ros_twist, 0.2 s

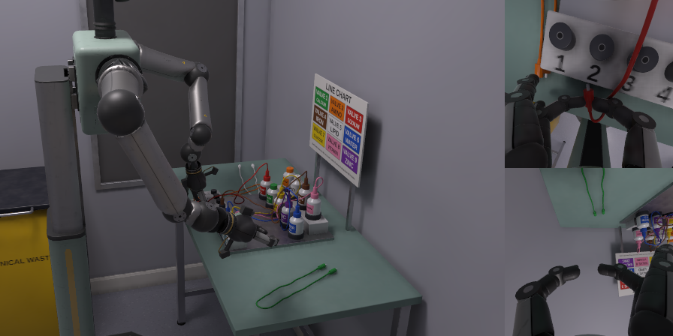R 422 -505 227, 86 20 -47, -23 97 -1, 24, tips 0 -22 129, 23 99 132, 0 20 131, -23 102 129. L 366 110 38, 17 16 -97, 19 -97 -13, 6, tips 0 13 128, 23 -80 144, 0 -11 131, -23 -78 145. Base. Camera -69 -1764 993, 30 87 -39, 95 -31 3

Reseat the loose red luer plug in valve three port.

right_twist: {linear: {x: 0.001, y: -0.002, z: -0.001}, angular: {x: 0.00, y: 0.00, z: 0.00}}
right_gripper: {position: 0.024}
right_thumb: {thumb_x: 0.000, thumb_y: 0.000, thumb_z: 0.000}
right_index: {index_x: 0.000, index_y: 0.000, index_z: 0.000}
right_middle: {middle_x: 0.000, middle_y: 0.000, middle_z: 0.000}
right_ring: {ring_x: 0.000, ring_y: 0.000, ring_z: 0.000}
left_twist: {linear: {x: -0.026, y: -0.013, z: 0.162}, angular: {x: -0.39, y: 0.31, z: 0.38}}
left_gripper: {position: 0.000}
left_thumb: {thumb_x: 0.000, thumb_y: 0.000, thumb_z: 0.000}
left_index: {index_x: 0.000, index_y: 0.006, index_z: 0.002}
left_middle: {middle_x: 0.000, middle_y: 0.000, middle_z: 0.000}
left_ring: {ring_x: 0.000, ring_y: 0.000, ring_z: 0.000}
cmd_vel: {linear: {x: 0.000, y: 0.000}, angular: {z: 0.00}}
